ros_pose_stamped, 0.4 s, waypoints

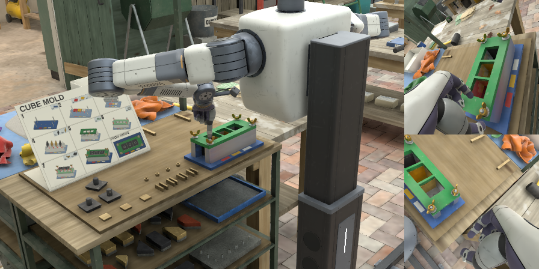R 388 -310 168, -41 5 -91, 86 36 -37, 10, tips 15 29 124, 15 65 126, 6 44 75, -10 40 66, -21 39 60. L 370 20 146, 0 0 -100, -73 69 0, 29, tips 15 -16 125, 15 -77 126, 6 -43 74, -10 -40 66, -22 -39 59. Base. Camera -837 1092 861, 69 -59 -41, -67 -75 -4
right_pose: {position: {x: 0.3881, y: -0.3099, z: 0.1679}, orientation: {x: -0.558, y: -0.803, z: 0.099, w: 0.187}}
right_gripper: {position: 0.0104}
right_thumb: {thumb_x: 0.0155, thumb_y: 0.0287, thumb_z: 0.1242}
right_index: {index_x: 0.0154, index_y: 0.0647, index_z: 0.1256}
right_middle: {middle_x: 0.0062, middle_y: 0.0435, middle_z: 0.0746}
right_ring: {ring_x: -0.0097, ring_y: 0.0401, ring_z: 0.0663}
right_little: {little_x: -0.0214, little_y: 0.0389, little_z: 0.0595}
left_pose: {position: {x: 0.3695, y: 0.0198, z: 0.1459}, orientation: {x: 0.396, y: -0.918, z: -0.002, w: 0.002}}
left_gripper: {position: 0.0291}
left_thumb: {thumb_x: 0.0151, thumb_y: -0.0160, thumb_z: 0.1246}
left_index: {index_x: 0.0149, index_y: -0.0768, index_z: 0.1256}
left_middle: {middle_x: 0.0063, middle_y: -0.0434, middle_z: 0.0739}
left_ring: {ring_x: -0.0099, ring_y: -0.0399, ring_z: 0.0661}
left_little: {little_x: -0.0216, little_y: -0.0392, little_z: 0.0590}
base: {forward: 0.0000, left: 0.0000, turn_left: 0.000}

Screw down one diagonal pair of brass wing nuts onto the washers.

right_pose: {position: {x: 0.4157, y: -0.2580, z: 0.1813}, orientation: {x: -0.328, y: -0.934, z: 0.059, w: 0.129}}
right_gripper: {position: 0.0100}
right_index: {index_x: 0.0155, index_y: 0.0643, index_z: 0.1252}
right_middle: {middle_x: 0.0061, middle_y: 0.0434, middle_z: 0.0746}
right_ring: {ring_x: -0.0091, ring_y: 0.0402, ring_z: 0.0656}
right_little: {little_x: -0.0211, little_y: 0.0382, little_z: 0.0593}
left_pose: {position: {x: 0.3696, y: 0.0199, z: 0.1461}, orientation: {x: 0.396, y: -0.918, z: -0.001, w: 0.002}}
left_gripper: {position: 0.0289}
left_index: {index_x: 0.0148, index_y: -0.0769, index_z: 0.1256}
left_middle: {middle_x: 0.0063, middle_y: -0.0437, middle_z: 0.0735}
left_ring: {ring_x: -0.0100, ring_y: -0.0403, ring_z: 0.0654}
left_little: {little_x: -0.0214, little_y: -0.0393, little_z: 0.0590}
base: {forward: 0.0000, left: -0.0001, turn_left: 0.000}
